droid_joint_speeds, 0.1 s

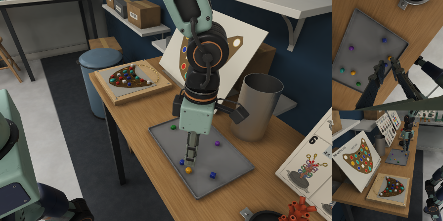R joints 0 34 -22 121 26 29 6, 416 -129 64, 0 1 -100, -74 -67 -1, 20. Torso joints 400. Base. Camera 163 -380 489, 44 64 -63, 83 -56 2

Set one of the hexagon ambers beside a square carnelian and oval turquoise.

[0.02, 0.16, -0.04, -0.08, 0.09, -0.01, 0.14, 0.85, 0.000, 0.000, 0.000, 0.00]
